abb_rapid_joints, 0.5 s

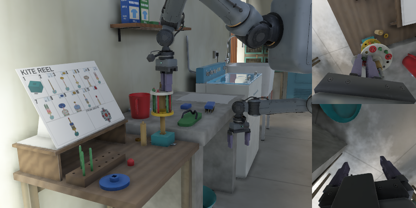R joints 9 -7 -40 76 -2 -87 42, 389 51 598, 0 0 -100, 0 -100 0, 94. L joints 25 126 -38 131 -62 18 42, 253 508 958, 0 0 -100, 96 26 0, 17. Torso joints 338. Base. Camera -897 925 1147, 93 -30 -21, -31 -95 -3
T_ROB_R: MoveAbsJ [9.0,-7.4,-39.8,75.6,-1.8,-87.3,42.1], vmax, fine, tool0;
T_ROB_R: g_MoveTo 94.0;
T_ROB_L: MoveAbsJ [24.9,125.8,-38.3,131.2,-62.1,18.3,41.7], vmax, fine, tool0;
T_ROB_L: g_MoveTo 16.5;
Set_torso [338.1];
Set_base [0.0,0.0,0.0];

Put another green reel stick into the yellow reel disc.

T_ROB_L: MoveAbsJ [29.3,130.8,-50.6,125.3,-58.3,20.2,25.5], vmax, fine, tool0;
T_ROB_L: g_MoveTo 19.5;
Set_base [-0.2,0.0,0.0];
